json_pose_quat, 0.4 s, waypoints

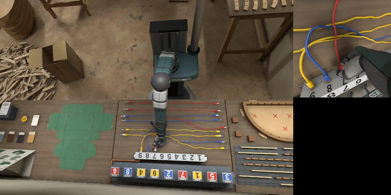R 598 -100 34, 68 -56 -47, 0 64 -77, 7, tips 16 31 124, 15 61 126, 7 45 64. Base. Camera 755 30 1388, -37 -14 -92, -5 99 -14
{"arm": {"position": [0.598, -0.100, 0.034], "rotation": [0.328, -0.156, 0.844, -0.394], "gripper": 0.007, "thumb": [0.016, 0.031, 0.124], "index": [0.015, 0.061, 0.126], "middle": [0.007, 0.045, 0.064]}, "base": [0.000, 0.000, 0.000]}

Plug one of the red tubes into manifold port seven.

{"arm": {"position": [0.578, -0.100, 0.035], "rotation": [0.350, -0.171, 0.827, -0.406], "gripper": 0.010, "thumb": [0.016, 0.029, 0.124], "index": [0.015, 0.065, 0.126], "middle": [0.007, 0.045, 0.072]}}
